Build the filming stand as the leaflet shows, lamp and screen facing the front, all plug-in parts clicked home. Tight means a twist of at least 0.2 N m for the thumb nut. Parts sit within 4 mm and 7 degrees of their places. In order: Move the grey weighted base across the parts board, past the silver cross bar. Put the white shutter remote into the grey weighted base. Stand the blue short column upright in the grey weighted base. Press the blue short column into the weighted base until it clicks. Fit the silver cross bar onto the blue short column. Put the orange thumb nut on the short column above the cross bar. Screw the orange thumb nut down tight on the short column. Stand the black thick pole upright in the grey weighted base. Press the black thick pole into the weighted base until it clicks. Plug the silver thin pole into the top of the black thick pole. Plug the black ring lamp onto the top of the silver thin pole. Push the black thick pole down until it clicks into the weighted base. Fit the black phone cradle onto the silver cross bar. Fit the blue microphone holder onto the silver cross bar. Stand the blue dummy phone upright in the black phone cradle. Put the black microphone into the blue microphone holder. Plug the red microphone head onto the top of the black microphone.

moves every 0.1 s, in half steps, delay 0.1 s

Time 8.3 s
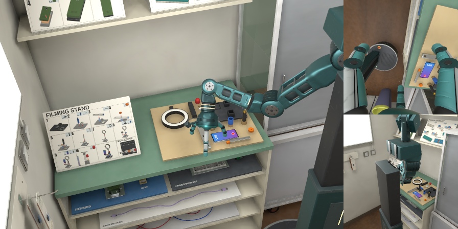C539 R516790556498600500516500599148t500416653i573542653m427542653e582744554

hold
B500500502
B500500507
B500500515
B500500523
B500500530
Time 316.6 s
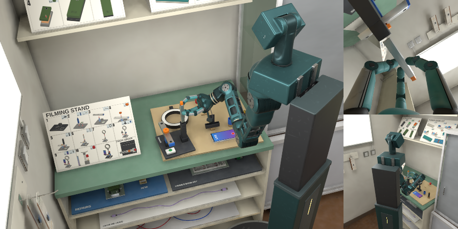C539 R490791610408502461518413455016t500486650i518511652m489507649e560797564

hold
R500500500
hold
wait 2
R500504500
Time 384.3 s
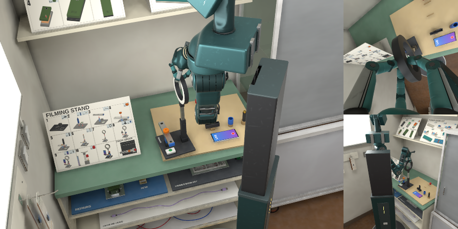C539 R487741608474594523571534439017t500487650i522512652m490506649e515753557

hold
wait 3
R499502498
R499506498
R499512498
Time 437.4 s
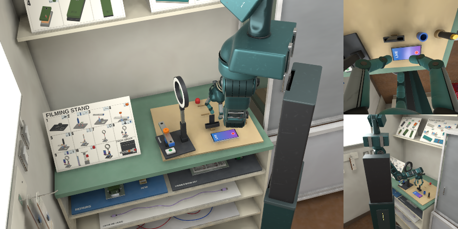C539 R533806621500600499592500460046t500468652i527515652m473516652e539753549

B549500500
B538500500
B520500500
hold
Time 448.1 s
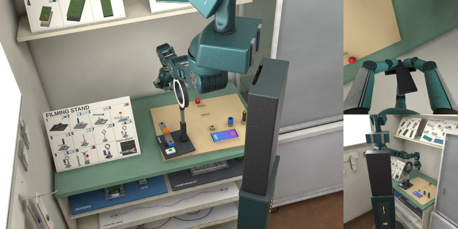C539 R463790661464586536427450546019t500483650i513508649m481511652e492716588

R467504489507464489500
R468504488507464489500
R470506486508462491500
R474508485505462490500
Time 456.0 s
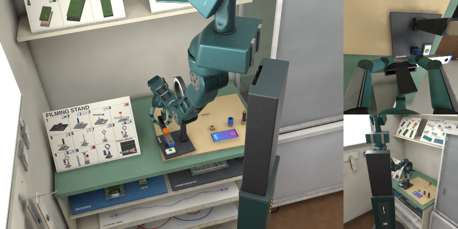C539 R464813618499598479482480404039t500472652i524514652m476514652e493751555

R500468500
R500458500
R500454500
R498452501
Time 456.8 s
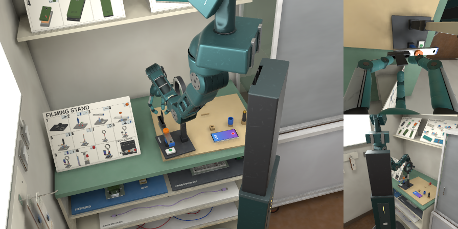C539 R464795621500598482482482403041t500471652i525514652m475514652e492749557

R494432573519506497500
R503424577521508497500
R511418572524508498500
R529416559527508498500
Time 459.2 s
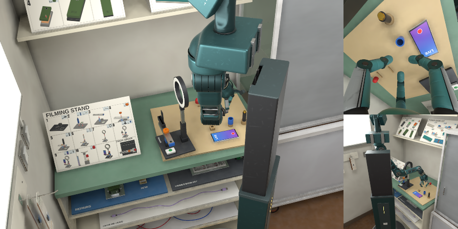C539 R544813636500600506422504438042t500470652i525515652m475515652e520754555

R538552492492514499500
R520528496496508501500
R509512495
hold
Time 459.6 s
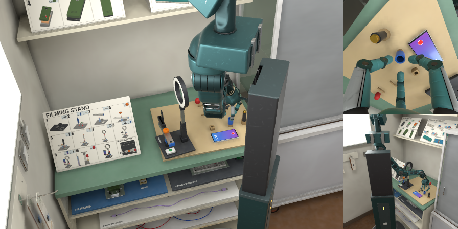C539 R551822635499600500416499445042t500470652i525515652m475515652e524750561

R499500498
hold
hold
R500506500
R500514500
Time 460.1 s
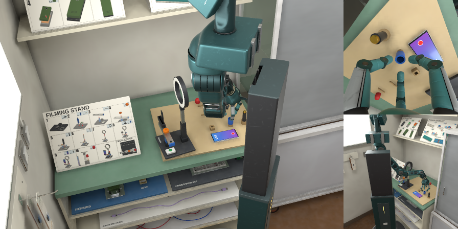C539 R551822634500600500416500445042t500470652i525515652m475515652e525750562

R502524499500502497500
R503530500
R502530499
R501524502
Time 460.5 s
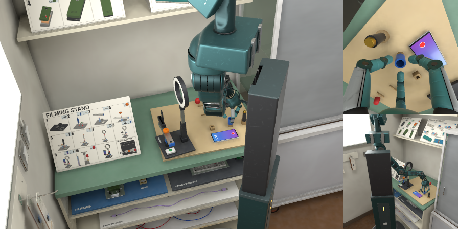C539 R552827634501600500416500446042t500470652i525515652m475515652e525749563

R500518500
R500510500
hold
R500500500
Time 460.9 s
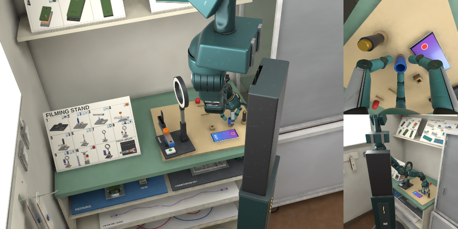C539 R552831634501600500416501446042t500470652i525515652m475515652e525747565

Rt500503500i498499500m502499500
Rt500508500i493496500m507496500
Rt500502500i498499500m501499500
Rt500505498i493496497m507496497
Rt500504500i497498500m503498500
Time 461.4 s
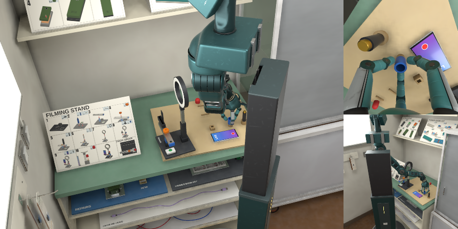C539 R552831634501600500416501446033t500475652i521512652m478513652e525747565

hold
Rt500503501i498499501m501499501
Rt500501500i499499500
Rt500505497i493496496m507496496
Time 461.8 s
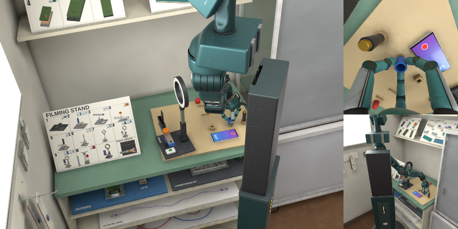C539 R552831634501600500416501446026t500479653i519511652m481511652e525747565

Rt500510495i487493493m513493493
Rt500512494i485491492m515491492
Rm514492493
hold
hold
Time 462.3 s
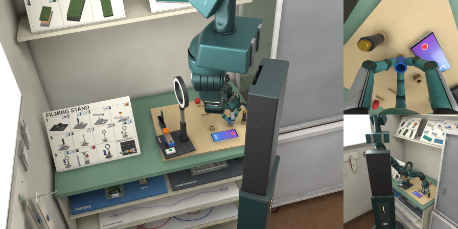C539 R552831634501600500416501446023t500480651i517510651m483510651e525747565

R500494500
R500486500
R496476495
R488468486500498500500
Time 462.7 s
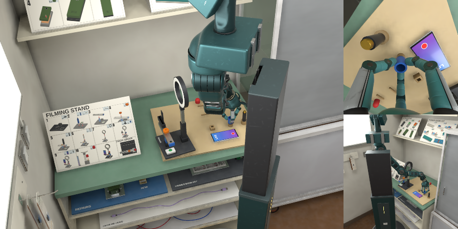C539 R552829634501600500416501446023t500480651i517510651m483510651e525748564

R473462468501496502500
R459458449501496502500
R443460430501494502500
R435460421503492503500
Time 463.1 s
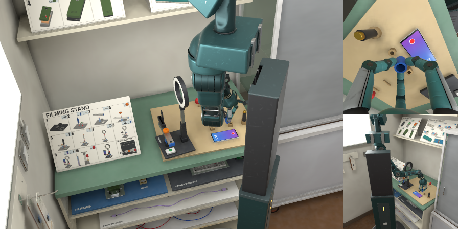C539 R546821627500600501417501444023t500480651i517510651m483510651e522755554

R433466415503492503500
R433468412503492503500
R433476410504492505500
R433480410504492505500
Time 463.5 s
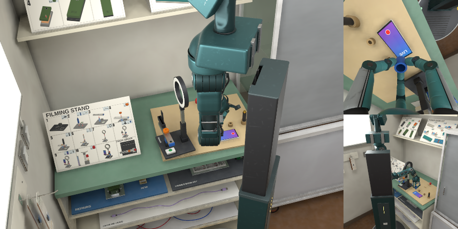C539 R532814610499600504421502439023t500480651i517510651m483510651e516762533

R429482411503492503500
R426480416503492503500
R421478423501492502500
R418474428500492500500
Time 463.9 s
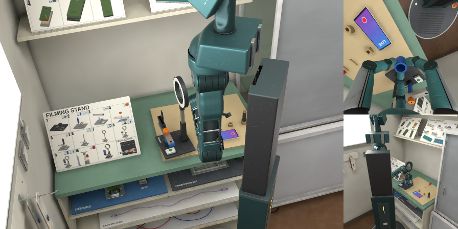C539 R517809592497600507424502435023t500480651i517510651m483510651e515765514

R413470438499492498500
R406470446499494498500
R400474460496494498500
R397480475495492497500
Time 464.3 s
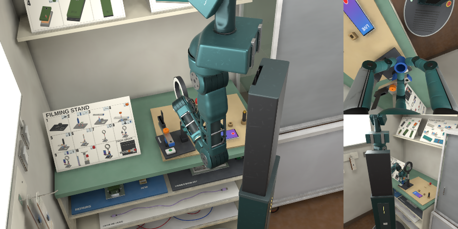C539 R500803579498600508428504431023t500480651i517510651m483510651e519764507

R395490500493492498500
R398500519490492498500
R417510532490492498500
R439516534492494499500
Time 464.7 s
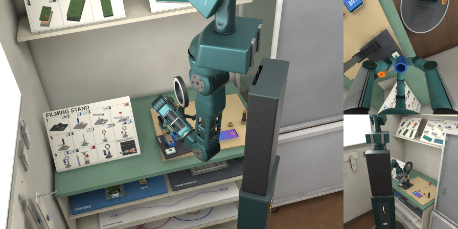C539 R479802580501600503432502427023t500480651i517510651m483510651e512764518

R467516523496496501500
R488510510
R498506501
hold
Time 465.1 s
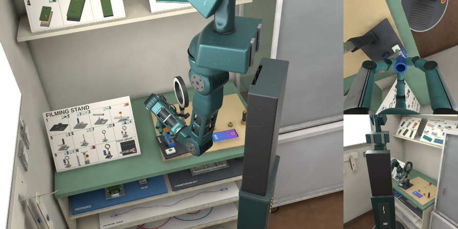C539 R473805584501600500434500425023t500480651i517510651m483510651e505763524

R500500500
hold
hold
hold
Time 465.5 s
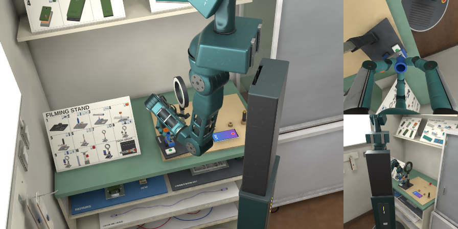C539 R473805584500600500434500425023t500480651i517510651m483510651e506763524

R500500500
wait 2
R500500500
R503502500
R504504499
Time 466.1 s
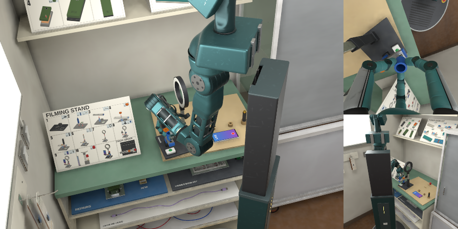C539 R473805584500600500434500425023t500480651i517510651m483510651e505763524

R504504499m513493494
R504504499499500498500
hold
hold
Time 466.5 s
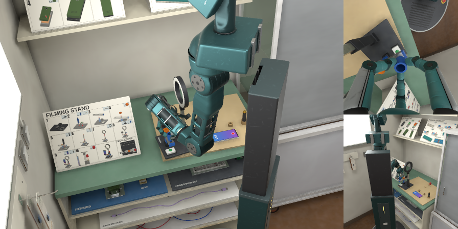C539 R474806583501600500434500425023t500480651i517510651m483510651e506763524

hold
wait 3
R500502500
R500504500501500502500
R502508499
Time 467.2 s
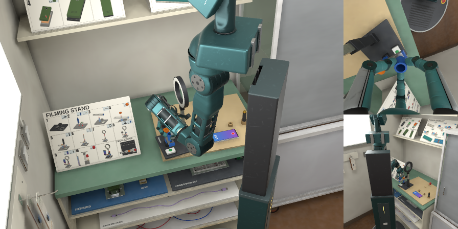C539 R474806584501600500434500425023t500480651i517510651m483510651e506763524

R502510499
R500508500
R500506500498500501500
hold
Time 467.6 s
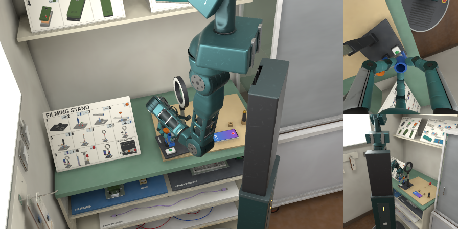C539 R474808583500600500434500425023t500480651i517510651m483510651e507764523

hold
hold
R500504500
R500508500
R500510500
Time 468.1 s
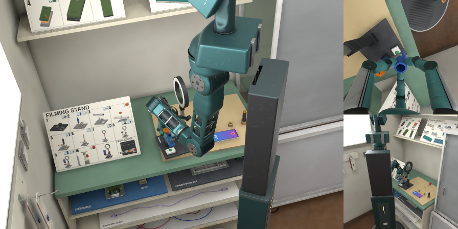C539 R474808583500600499434499425023t500480651i517510651m483510651e507764523

R500510500
R500510500
R500508500
hold
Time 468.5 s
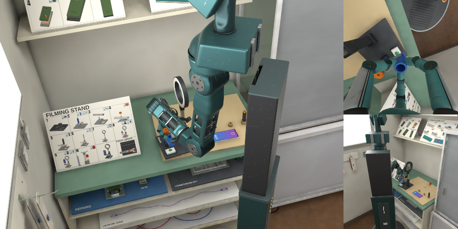C539 R474810583500600499434499425023t500480651i517510651m483510651e507764523

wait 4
Rt500506498i492496497m507496498
Rt500501500i499500500m501500500
Rt500499500i501500500m499500500
Rt500498500i501501500m499501500
Rt500498500i502501500m498501500
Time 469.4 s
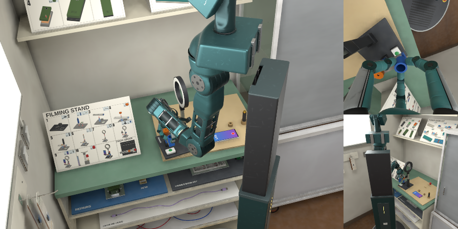C539 R474810583500600500434500425025t500479652i518510652m482511652e507764523

Rt500497500i502501500m498501500
Ri503501500m497501500
Rt500497500i503502500
Rt500497500m497501500
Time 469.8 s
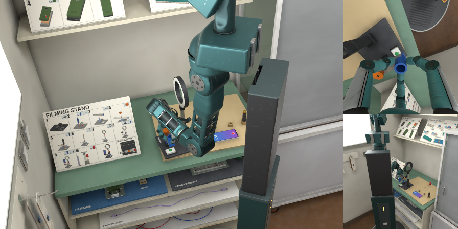C539 R474811583500600499434499425031t500476652i520512652m479512652e507764523

R500500500i502501501
Rt500498501
Rm499501501
R500496500i501500500
R500490500
